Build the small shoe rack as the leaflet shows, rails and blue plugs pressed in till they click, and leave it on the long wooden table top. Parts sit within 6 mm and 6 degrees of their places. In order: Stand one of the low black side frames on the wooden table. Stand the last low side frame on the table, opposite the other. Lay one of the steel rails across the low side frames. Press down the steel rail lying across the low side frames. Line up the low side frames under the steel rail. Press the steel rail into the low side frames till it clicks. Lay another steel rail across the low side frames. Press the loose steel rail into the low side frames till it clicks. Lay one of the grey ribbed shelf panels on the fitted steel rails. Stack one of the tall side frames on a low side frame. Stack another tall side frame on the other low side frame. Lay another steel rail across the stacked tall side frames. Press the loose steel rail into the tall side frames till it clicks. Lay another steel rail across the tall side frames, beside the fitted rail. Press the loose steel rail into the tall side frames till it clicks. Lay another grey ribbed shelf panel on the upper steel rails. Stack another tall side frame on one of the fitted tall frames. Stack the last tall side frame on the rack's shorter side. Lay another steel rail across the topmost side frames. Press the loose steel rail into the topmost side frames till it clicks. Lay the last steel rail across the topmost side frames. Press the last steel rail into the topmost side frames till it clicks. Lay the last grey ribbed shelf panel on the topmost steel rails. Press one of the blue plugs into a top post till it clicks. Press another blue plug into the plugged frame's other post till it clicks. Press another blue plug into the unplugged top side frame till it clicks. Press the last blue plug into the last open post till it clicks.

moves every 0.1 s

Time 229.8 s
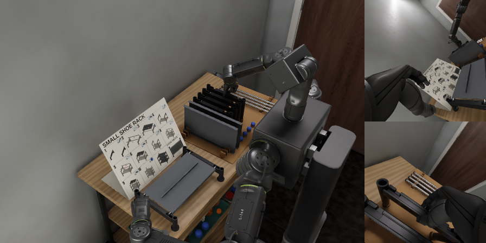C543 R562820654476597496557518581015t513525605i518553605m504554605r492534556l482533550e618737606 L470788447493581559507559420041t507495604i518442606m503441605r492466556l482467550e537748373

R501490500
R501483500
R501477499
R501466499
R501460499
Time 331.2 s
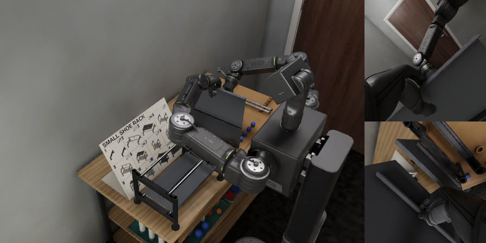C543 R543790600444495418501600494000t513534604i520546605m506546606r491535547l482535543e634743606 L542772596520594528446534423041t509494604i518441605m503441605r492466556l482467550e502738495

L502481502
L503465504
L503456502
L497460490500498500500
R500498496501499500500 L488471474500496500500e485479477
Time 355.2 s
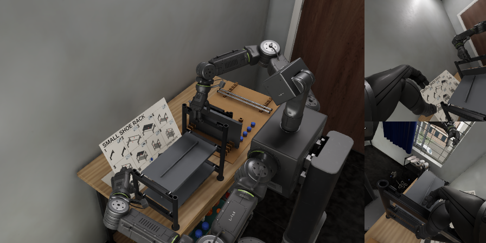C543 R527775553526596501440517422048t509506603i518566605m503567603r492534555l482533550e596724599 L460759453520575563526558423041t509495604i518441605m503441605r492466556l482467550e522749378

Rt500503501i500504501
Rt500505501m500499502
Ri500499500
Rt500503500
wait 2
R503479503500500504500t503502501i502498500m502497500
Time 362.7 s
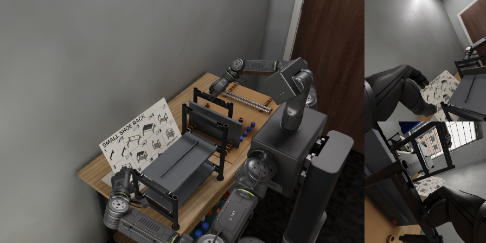C543 R542805625457589511444483419015t514526604i518553605m504554605r492534556l482533550e635751605 L460759454520575563526558423041t509495604i518441605m503441605r492466556l482467550e522748378

R501453499
R501433499e507477501
R501429497e505476501
R499429494
R496430490
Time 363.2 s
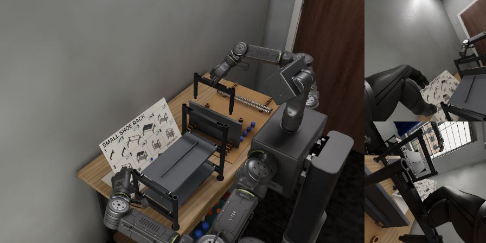C543 R542778624456589511444483419015t514526604i518553605m504554605r492534556l482533550e637743605 L460759453520575563526558423041t509495604i518441605m503441605r492466556l482467550e522749378

R493431484
R490433478
R487438470e491480500
R484442463e488479500
R481448457501500501500e485478500
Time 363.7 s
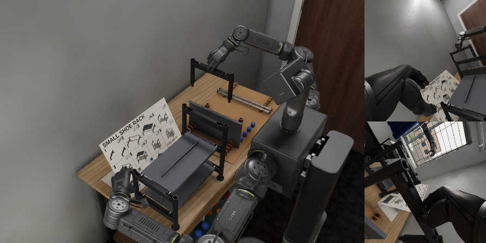C543 R537752613457589511444483419015t514526604i518553605m504554605r492534556l482533550e635735605 L460759454520575563526558423041t509495604i518441605m503441605r492466556l482467550e522749378

R478453452
R476459448
R475464444
R474470441e474479497
R473475439e472477495
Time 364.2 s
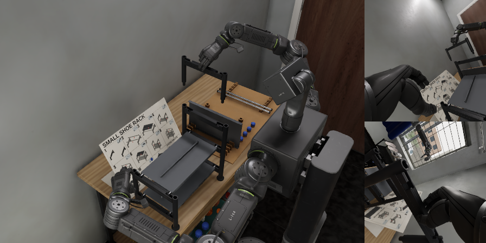C543 R525736590457589512443484419015t515526604i518553605m504554605r492534556l482533550e626727605 L460759454520575563526558423041t509495604i518441605m503441605r492466556l482467550e522749378

R473480438500500500500
R472483438
R472486437
R471489437e462476487
R471492436e462475484
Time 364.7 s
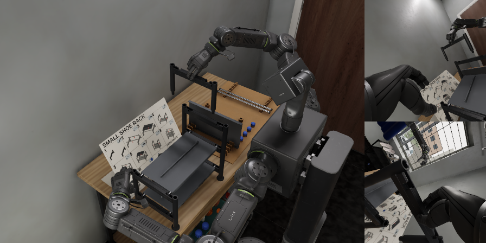C543 R512729564457589513443484419015t515526604i518553605m504554605r492534556l482533550e611717601 L460759453520575563526558423041t509495604i518441605m503441605r492466556l482467550e522749378

R471494436e460475480
R472497436500500501500e459477477
R472498436e458478473
R471500436e457478469
R471502436e457480466
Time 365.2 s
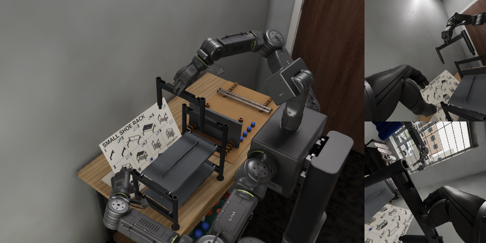C543 R499729536457589513443485419015t515526604i518553605m504554605r492534556l482533550e594706591 L460759453520575563526558423041t509495604i518441605m503441605r492466556l482467550e522749378

R471505437500500501500e457483462
R472509437e458486459
R472512438e459489457
R472516439e460493454
R473522441
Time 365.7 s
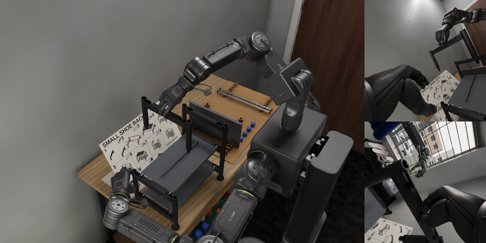C543 R486733510457589513443485419015t515526604i518553605m504554605r492534556l482533550e576700574 L460759453520575563526558423041t509495604i518441605m503441605r492466556l482467550e522749378

R474529444
R477536448
R479543455500500501500e463526467
R484550464e464540478
R488555473e467552489
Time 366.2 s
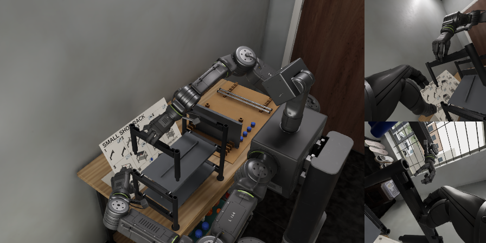C543 R477751490457589514443485419015t515526604i518553605m504554605r492534556l482533550e561707558 L460759453520575563526558423041t509495604i518441605m503441605r492466556l482467550e522749378

R493554483e474555497
R497547491e480553501
R500531496e488536501
R501515499501500501500e494520500
R502504500e498507499
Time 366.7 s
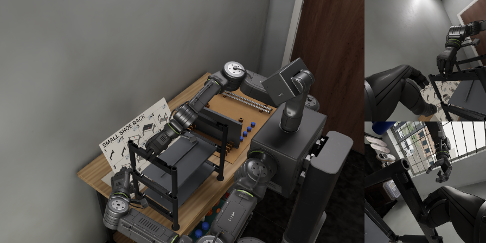C543 R475766486457589514443485419015t515526604i518553605m504554605r492534556l482533550e553724558 L460759453520575563526558423041t509495604i518441605m503441605r492466556l482467550e522749378

hold
hold
hold
hold
hold
R503499501
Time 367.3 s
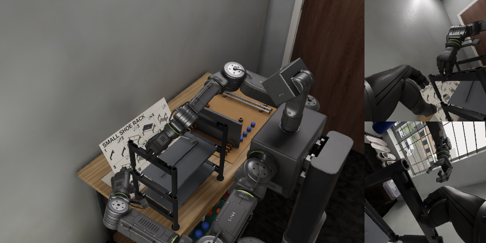C543 R475766486456589514443485419015t515526604i518553605m504554605r492534556l482533550e553725558 L460759453520575563526558423041t509495604i518441605m503441605r492466556l482467550e522749378

R503499502
hold
R502499501
hold
hold
R502503500
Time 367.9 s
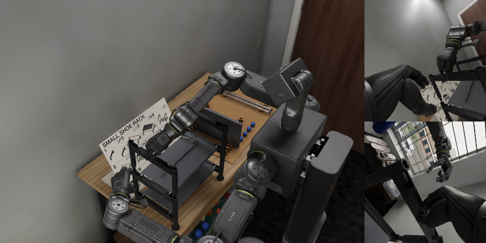C543 R475766487457589514443485419015t515526604i518553605m504554605r492534556l482533550e553725558 L460759453520575563526558423041t509495604i518441605m503441605r492466556l482467550e522749378

R501507500501499500500e497511499
R501509500e496515499
R501508500e497515500
R502507500e498511500
R502506500
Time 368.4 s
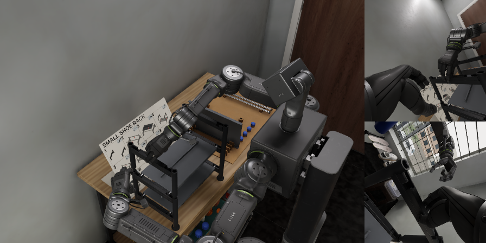C543 R475770487457589515444486418015t515526604i518553605m504554605r492534556l482533550e552729558 L460759453520575563526558423041t509495604i518441605m503441605r492466556l482467550e522749378

R502505500
R502504500
R502502500
hold
hold
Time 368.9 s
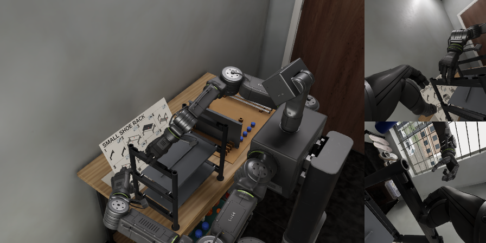C543 R475771486457589515444486418015t515526604i518553605m504554605r492534556l482533550e552731559 L460759453520575563526558423041t509495604i518441605m503441605r492466556l482467550e522749378

hold
R502503501
R502507501e498512500
R502509500e499517502
R502508500e499518502
R502505500
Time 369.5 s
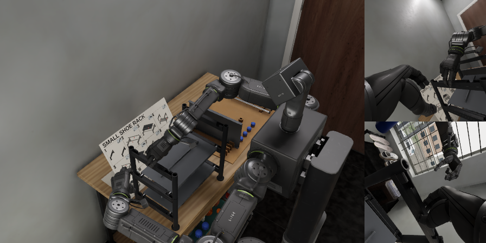C543 R475774486457589515444486418015t515526604i518553605m504554605r492534556l482533550e552735559 L460759453520575563526558423041t509495604i518441605m503441605r492466556l482467550e522749378

hold
hold
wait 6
Rt496486499i500512500m500512500
R502499500t495481499i499511500m501511499
Rt496481498i499510499m501510498
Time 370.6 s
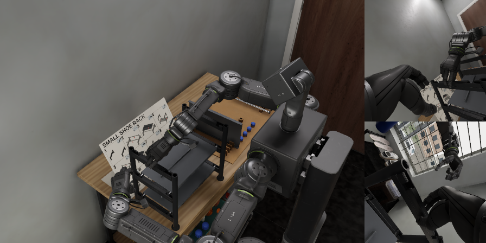C543 R475775486457589515444486418030t512518604i518560605m504561605r492534556l482533550e552736559 L460759453520575563526558423041t509495604i518441605m503441605r492466556l482467550e522748378

Rt498488499i500511499m500511499
Rt499496500i500506500m499505501
Rt499502501i500503500
Rt499504501i500499501m499499501
hold
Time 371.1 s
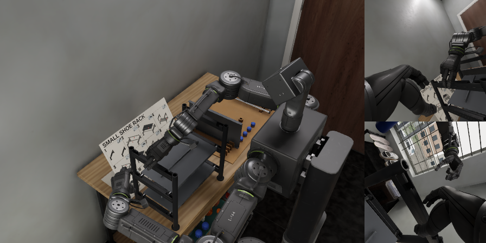C543 R475775486457589515444486418047t510509604i517569605m504569605r492534556l482533550e552736559 L460759453520575563526558423041t509495604i518441605m503441605r492466556l482467550e522748378

hold
hold
R505481505499506499500t503503501i502498500m502497500 L513480492503498504500
R508463510499513498500t503508501i502493500m502492500 L525462484505495508500e527516488
R514453519499517498500t503512500i502489500m502488500 L535447477507493511500
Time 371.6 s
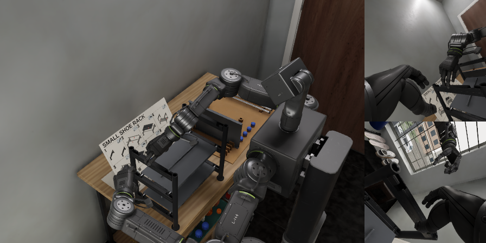C543 R476768489459590517437486424036t512515605i519564606m505563605r492534556l482533550e552733560 L464752450514574566526562425041t509495604i518441605m503441605r492466556l482467550e526750376

R521457527499519497500t501511500i501488500m500489500 L537446476507493511500
R526467539498520497500t501511498i500494499m500495499r500500499 L527461483
R529475550498521497500t501500500i500497500m500498500e522479531
R532484557497523497500t500501499i500497499m500498499e527482536
R534491561497524496500t501515495i499490497m500491497r500500498l500500499e531482537 L501499501501500500500
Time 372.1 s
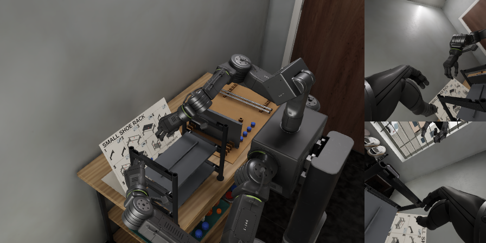C543 R487756507469592525417486446017t513524604i520554605m505555605r492534555l482533550e560724570 L471740445505571570524567430041t509495604i518441605m503441605r492466556l482467550e535755373

R537497561497524496500t500500501i500499500m500499500r500500501l500500501e535481536
R539501561498524496500t500505499i500498500m500498500r500501500l501500500e540474533
R539505561498524496500t499492503i501505502m500504502r500500501l500500501e542473529
R539508561497524496500e545472526 L502499500
R538511562496524497500e545480525 L501499501
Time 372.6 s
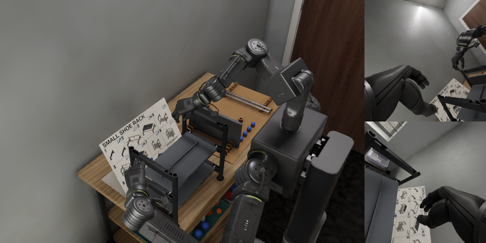C543 R503758532482594529403489479015t512526605i520554605m505554605r492534555l482533550e577714585 L471740445505571571524568431041t509495604i518441605m503441605r492466556l482467550e535755373

R537513562496524497500t500498500e546482522
R537514562496524497500e545489521
R537515561496524497500e545489517
R538516561496524498500e545497518
R538517561496524498500e544498515
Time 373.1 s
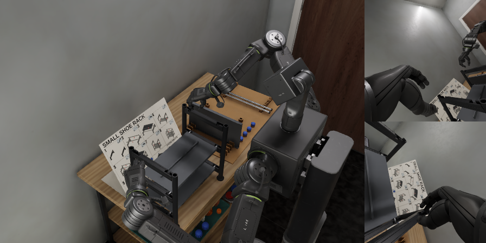C543 R519764558495596527401491514017t512525604i520554606m505554605r492534556l482533550e597709594 L471740445505571571524568431041t509495604i518441605m503441605r492466556l482467550e535755373

R538517561496525499500e544501514
R537518561496525499500e544506514
R537518561496524499500e543514514
R537518561496524499500e543520514
R538518561496524499500e542523512
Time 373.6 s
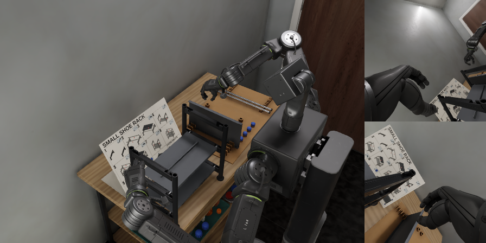C543 R534771583503598520412493547017t512525604i520554606m505554605r492534556l482533550e617713600 L471740445505571571524568431041t509495604i518441605m503441605r492466556l482467550e535755373

R538519561496524500500e543524510
R539519562496524500500e542525507
R539519562496524501500e539525504
R538519561497524501500e537527503
R538519561497524501500
